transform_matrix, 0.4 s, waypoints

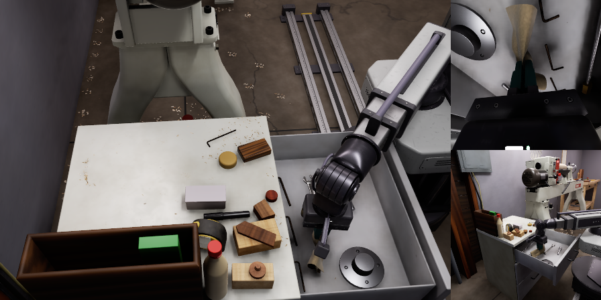R 371 364 536, 0 0 -100, 99 -17 0, 3. Base. Camera 620 808 1383, -5 -63 -77, -100 7 0
matrix: 0.167 0.986 0.000 0.371 0.986 -0.167 0.000 0.364 0.000 0.000 -1.000 0.536; gripper: 0.003
base: 0.000 0.000 0.000

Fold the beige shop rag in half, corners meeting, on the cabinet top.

matrix: 0.168 0.986 -0.004 0.371 0.986 -0.168 0.002 0.364 0.001 -0.005 -1.000 0.540; gripper: 0.000
base: 0.000 -0.001 -0.001
